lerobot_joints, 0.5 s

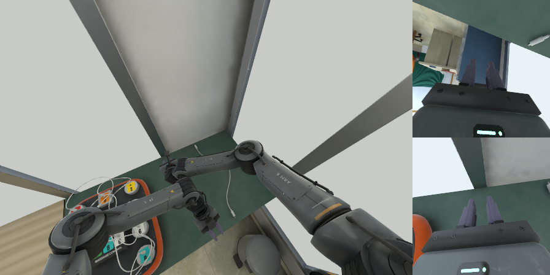R joints 66 9 -107 68 -19 -51 -60, 647 6 916, 76 4 -64, 5 -100 0, 26. L joints 71 2 -114 87 -56 29 11, 203 -78 926, -70 -18 -69, 25 -97 0, 26. Torso joints 547. Base. Camera 224 -34 1670, 51 -27 -82, -46 -89 0
{"right_j1.pos": 65.7, "right_j2.pos": 9.2, "right_j3.pos": -106.7, "right_j4.pos": 67.9, "right_j5.pos": -19.0, "right_j6.pos": -50.6, "right_j7.pos": -59.7, "right_grip.pos": 28, "left_j1.pos": 71.5, "left_j2.pos": 1.5, "left_j3.pos": -114.3, "left_j4.pos": 87.1, "left_j5.pos": -56.3, "left_j6.pos": 28.5, "left_j7.pos": 10.7, "left_grip.pos": 28, "t1.pos": 547.2, "forward.pos": 0.0, "left.pos": 0.0, "turn_left.pos": 0.0}

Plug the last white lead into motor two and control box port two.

{"right_j1.pos": 63.7, "right_j2.pos": 6.6, "right_j3.pos": -109.5, "right_j4.pos": 62.2, "right_j5.pos": -15.1, "right_j6.pos": -48.0, "right_j7.pos": -60.5, "right_grip.pos": 28, "left_j1.pos": 69.0, "left_j2.pos": 0.1, "left_j3.pos": -116.4, "left_j4.pos": 82.9, "left_j5.pos": -55.1, "left_j6.pos": 28.2, "left_j7.pos": 8.1, "left_grip.pos": 28, "t1.pos": 547.4, "forward.pos": 0.0, "left.pos": 0.0, "turn_left.pos": 0.0}
